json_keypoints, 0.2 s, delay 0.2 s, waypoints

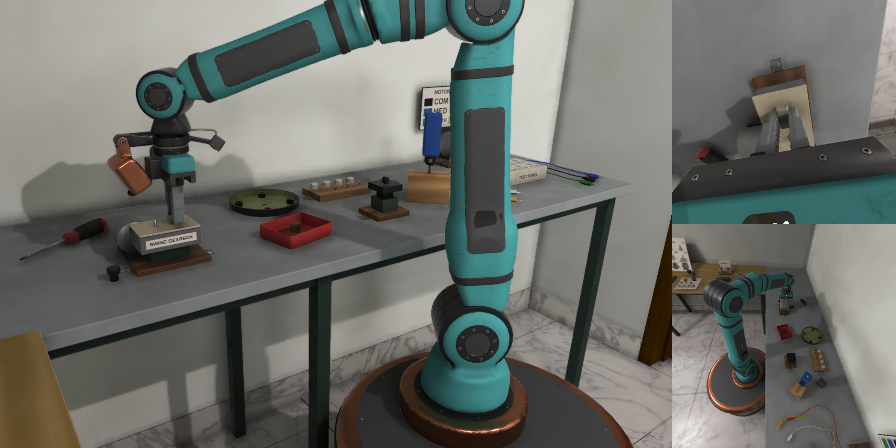R 398 462 87, 0 1 -100, -100 0 0, 14. Camera -589 780 435, 77 -54 -34, -56 -83 2
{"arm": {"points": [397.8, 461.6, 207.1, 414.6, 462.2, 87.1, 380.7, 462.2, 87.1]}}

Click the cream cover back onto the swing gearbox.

{"arm": {"points": [398.3, 462.3, 197.5, 407.9, 462.4, 77.5, 387.9, 462.3, 77.6]}}
